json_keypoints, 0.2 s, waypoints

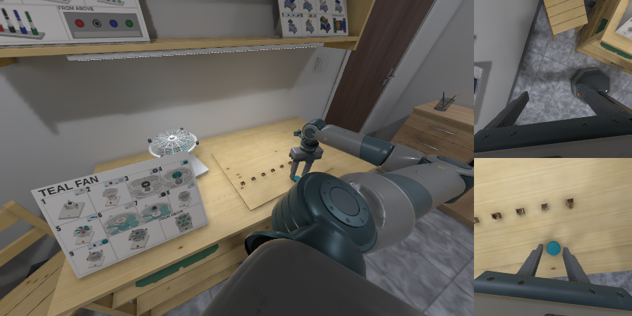R 155 -683 38, 0 0 -100, -71 -70 0, 52. L 378 532 386, 0 0 -100, 0 -100 0, 128. Base. Head -56 40. Camera 99 -71 606, 43 -63 -64, -83 -56 0
{"right": {"points": [155.3, -683.0, 158.4, 180.1, -657.4, 38.3, 129.2, -707.7, 38.4]}, "left": {"points": [377.7, 531.8, 506.2, 377.6, 457.7, 386.3, 377.5, 605.7, 386.1]}, "base": [0.0, 0.0, 0.000], "head": [-0.971, 0.699]}

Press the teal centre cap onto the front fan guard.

{"right": {"points": [155.7, -682.9, 145.7, 180.6, -657.5, 25.7, 129.8, -707.9, 25.8]}, "left": {"points": [377.8, 531.9, 506.1, 377.5, 457.7, 386.2, 377.4, 605.7, 386.1]}, "base": [0.0, -0.1, 0.000]}
